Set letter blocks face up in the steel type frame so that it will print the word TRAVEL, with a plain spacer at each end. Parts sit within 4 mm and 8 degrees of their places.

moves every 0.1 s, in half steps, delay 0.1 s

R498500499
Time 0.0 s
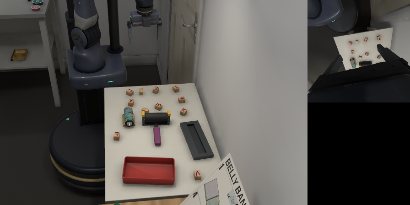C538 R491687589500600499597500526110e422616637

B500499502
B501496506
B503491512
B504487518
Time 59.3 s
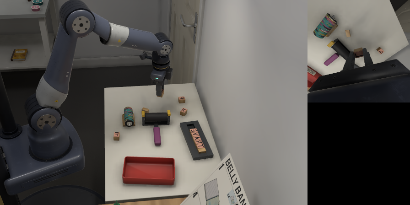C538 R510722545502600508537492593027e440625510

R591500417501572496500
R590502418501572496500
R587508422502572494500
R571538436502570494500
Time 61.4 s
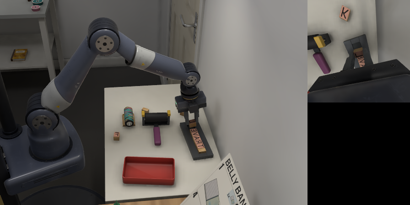C538 R540737518513599503597486521027e461637503

R498506499
R500510500
R500510500
R498508499
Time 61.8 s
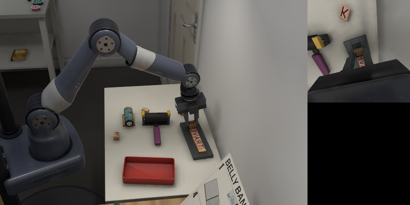C538 R540739518513599503597486521027e461637503

R498510499
R499510498
R497506497
R494502498
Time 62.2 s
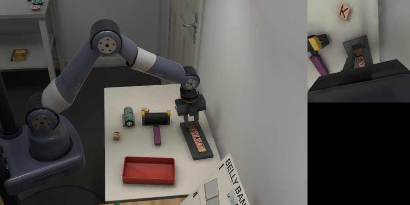C538 R540741518513599503597486521027e462638504

R496500499498500508500
R499502498495500519500
R501506498497500520500
R501508498498500514500
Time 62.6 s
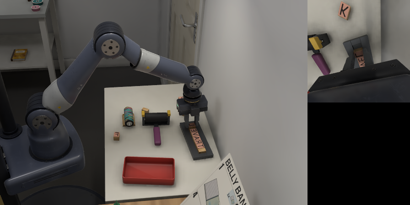C538 R540742518505600501598495521027e465640504

R501508496498500508500
R499508496499500502512
R499504496
hold
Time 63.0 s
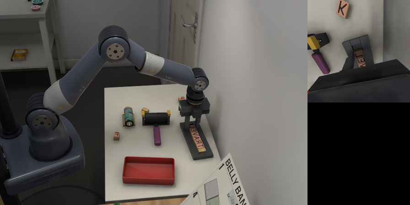C538 R540744517500600500598500521038e468644504

R500500500
hold
hold
R498476499
R498450499500504500500
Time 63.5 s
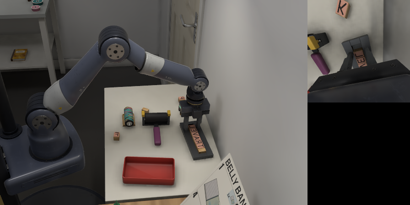C538 R540743518500600500598500521039e468643504

R493420502500514500500
R483404510500522500500
R453422529500528500500
R424456546500530500500
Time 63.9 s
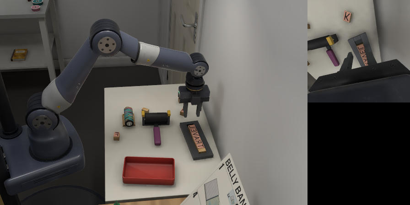C538 R535725521500600500600500506039e459635504

R406480556500528500500
R402492559499528502500
R402498559499528502500
R404500559500528500500
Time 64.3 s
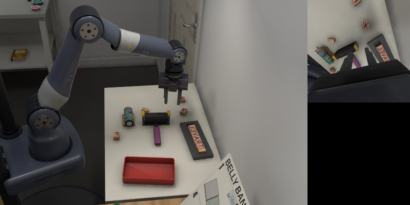C538 R517723532500600500599500487039e447628507

R402504559500528500500
R406514556499528502500
R431546542499528502500
R456574524502528501500
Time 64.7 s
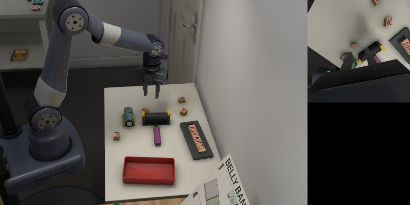C538 R497726544500600499594499466039e435623510

R479572509502520501500
R493548502
R500526500500502500500
hold
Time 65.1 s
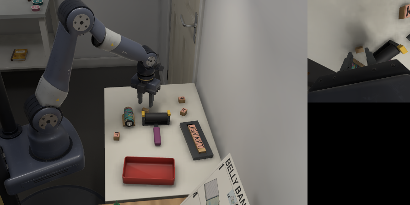C538 R493739547500600500590500456039e438625514

hold
R499498498
R499500498
R501510498500498500500
R501522496500494500500
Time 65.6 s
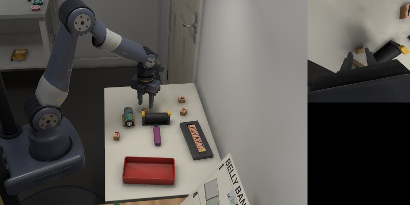C538 R493741547500600500590500456039e439626514

R499524496
R499518498
R498510499
R500504500500500500477
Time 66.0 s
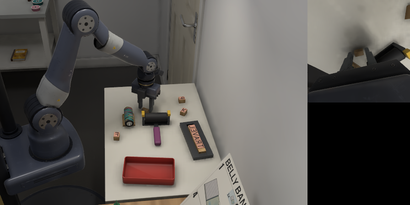C538 R493745546500600500591500458039e441627515

R501502498
R501502498
hold
hold
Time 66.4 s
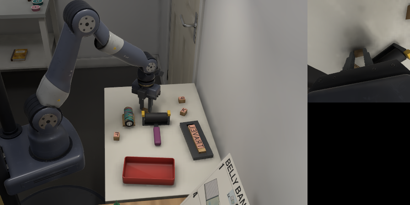C538 R493745546500600500591500458027e442627516

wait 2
R498476499500498500500
R501446498500494500500
R505414495501484496500
R519396491500474494500
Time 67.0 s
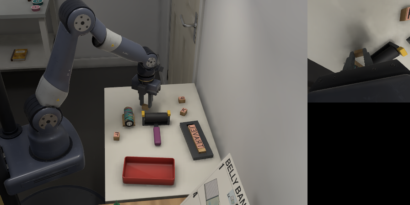C538 R493737546501600500592499461027e439626514

R553418473498468493500
R589456453497468495500
R608484444497468495500
R612496443500468494500
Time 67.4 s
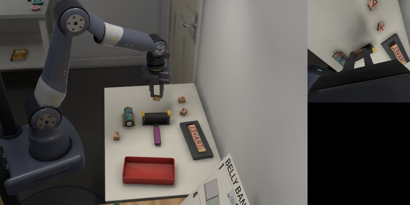C538 R510722538506600499599494487027e439624508

R614502444500468492500
R610508444501468490500
R591536452501468490500
R570566463500472492500
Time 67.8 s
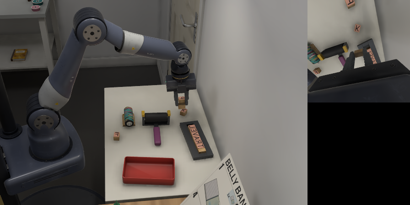C538 R532724527511599501599489508027e450630506

R538570481500480494500
R510554494501490496500
R498528499501496498500
hold
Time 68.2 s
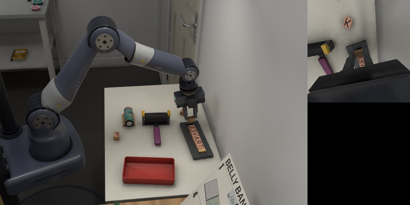C538 R539737524513599503597486521027e460637506

hold
hold
R498502499
R499506498
R499508498
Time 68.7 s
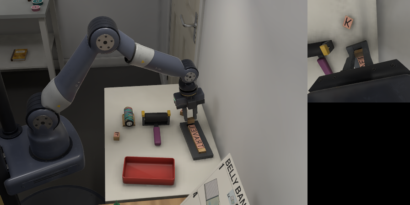C538 R539738524513599503597486521027e460637506

R499510498
R499510498
R500506494
R500502492
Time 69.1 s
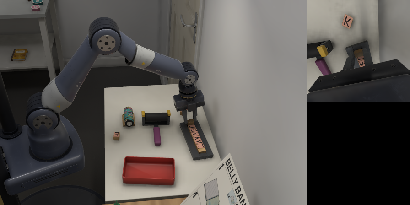C538 R539740523513599503597486521027e461637506

R500504494
R499506498
R497506497
R495502497
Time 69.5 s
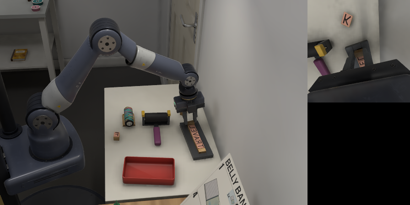C538 R539741522513599503597486521027e462638505

R496500499497500510500
R498502499495500519500
R500506500495500519500
R500508500496500514500
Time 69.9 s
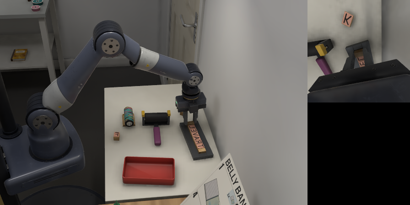C538 R539742523504600501598495522027e464640506

R500508500
R500510500499500502512
hold
hold
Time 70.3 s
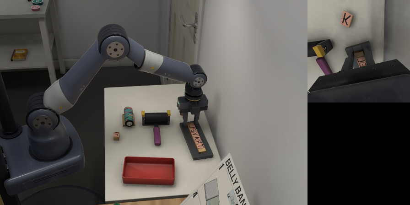C538 R539744523500600499598501522037e468644507

R498498499
hold
hold
R499474498
R502446494
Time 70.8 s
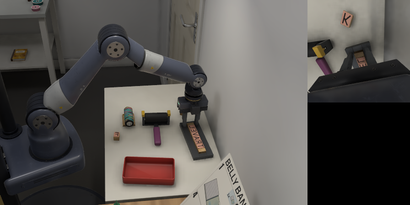C538 R539742523500600499598500522039e467643507

R510420472
R519406445
R527410422
R529426415
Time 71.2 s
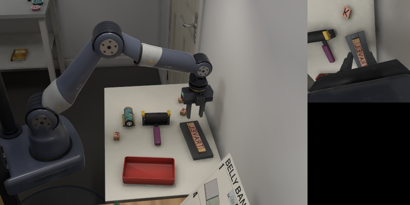C538 R542726514500600500598500522039e464639503

R523446430
R515464452
R506482477500500500500
hold
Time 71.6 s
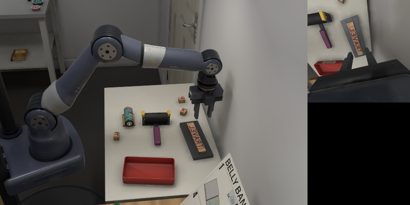C538 R547715501500600500598500521039e464639496

hold
hold
hold
hold
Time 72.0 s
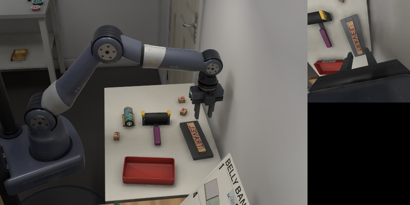C538 R547715501500600500598500521039e465639496

hold
hold
hold
hold
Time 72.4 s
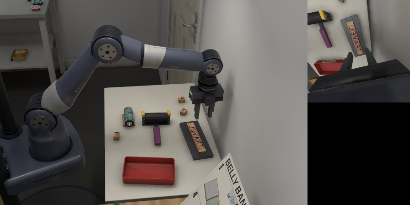C538 R547715501500600500598500521039e465639496

done
